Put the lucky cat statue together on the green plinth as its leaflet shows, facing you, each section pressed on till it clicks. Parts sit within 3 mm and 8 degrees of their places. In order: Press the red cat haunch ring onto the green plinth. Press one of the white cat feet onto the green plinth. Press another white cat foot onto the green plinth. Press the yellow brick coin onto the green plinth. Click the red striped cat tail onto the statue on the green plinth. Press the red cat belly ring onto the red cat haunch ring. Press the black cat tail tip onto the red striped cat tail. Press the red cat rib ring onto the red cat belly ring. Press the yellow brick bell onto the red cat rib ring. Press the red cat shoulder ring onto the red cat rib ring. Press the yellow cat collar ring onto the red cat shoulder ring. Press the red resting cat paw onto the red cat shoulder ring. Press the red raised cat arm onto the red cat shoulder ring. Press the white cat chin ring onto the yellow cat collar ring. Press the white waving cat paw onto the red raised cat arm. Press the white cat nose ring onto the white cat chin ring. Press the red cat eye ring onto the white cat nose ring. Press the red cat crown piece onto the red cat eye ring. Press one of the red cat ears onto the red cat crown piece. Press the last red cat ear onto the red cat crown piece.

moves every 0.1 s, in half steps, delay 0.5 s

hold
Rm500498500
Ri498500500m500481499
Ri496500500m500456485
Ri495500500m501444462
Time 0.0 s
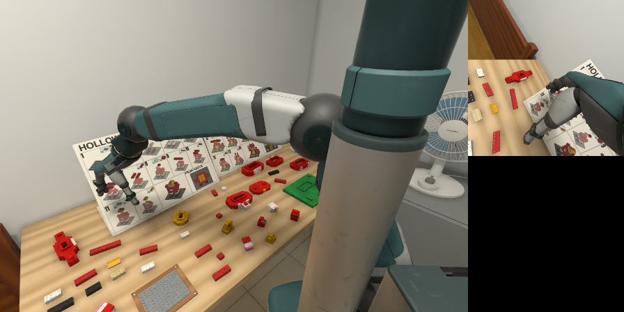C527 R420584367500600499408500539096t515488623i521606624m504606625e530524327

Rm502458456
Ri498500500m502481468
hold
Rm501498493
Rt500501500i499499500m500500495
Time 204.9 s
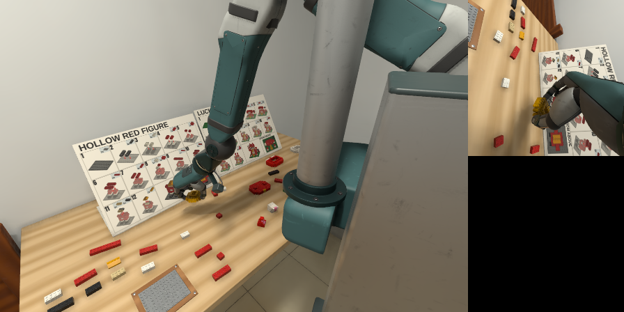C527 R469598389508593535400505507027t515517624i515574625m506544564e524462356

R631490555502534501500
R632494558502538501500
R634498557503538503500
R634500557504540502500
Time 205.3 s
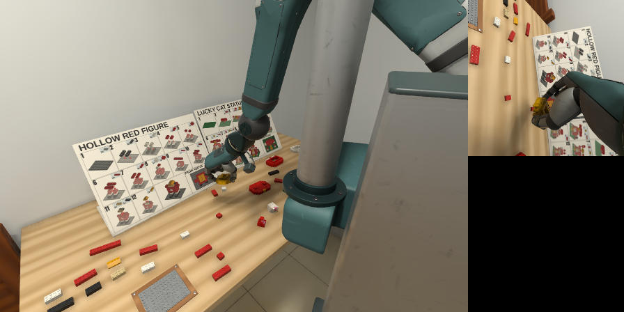C527 R493590398514593534403506523028t515517624i515574625m506545563e538453359

R634504557504540502500
R634510557506538500500
R632516554506536500500
R617526547505530498500
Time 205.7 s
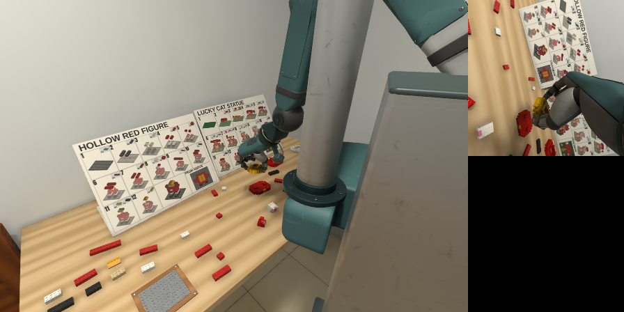C527 R518587408520593531411504546028t515517624i515574625m506545563e549450365

R599536538505524498500
R567544526504514495500
R538544514
R517530505502500496500
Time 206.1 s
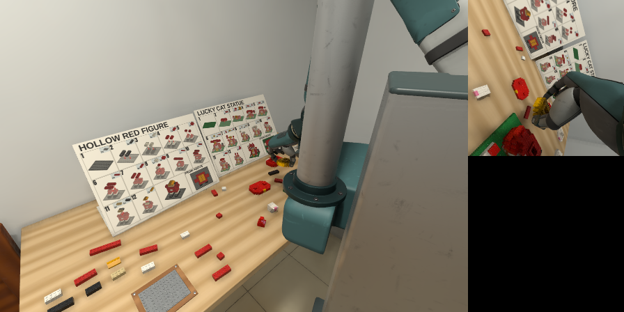C527 R544589418526593527427500568028t515517624i515574625m506545563e561452373

hold
hold
hold
R502504501504500500500
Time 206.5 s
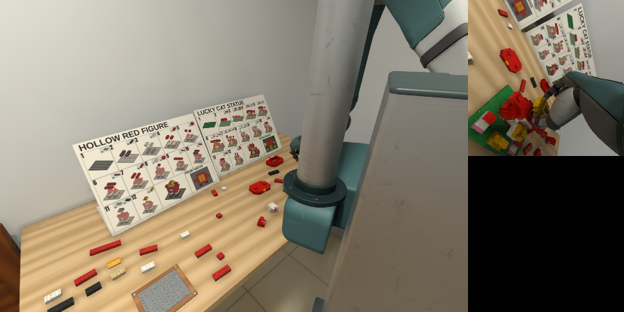C527 R560596425531592525437500577028t515517624i515574625m506545563e567459383

R502508501509498499500
R500510500
R500508500
R500508500
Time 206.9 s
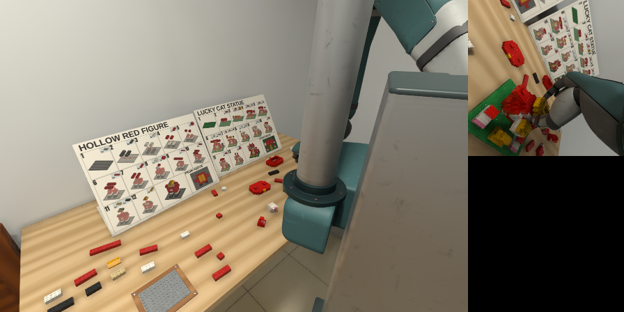C527 R561598425532591526437500577028t515517624i515574625m506545563e567461384

R500508500
R500506500
R500506500
hold
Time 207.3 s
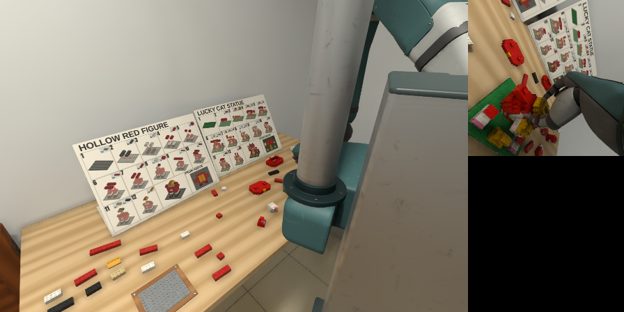C527 R562600425532590530436497577028t515517624i515574625m506545563e567464386

R498504499
Rt503518497
R500502500
hold
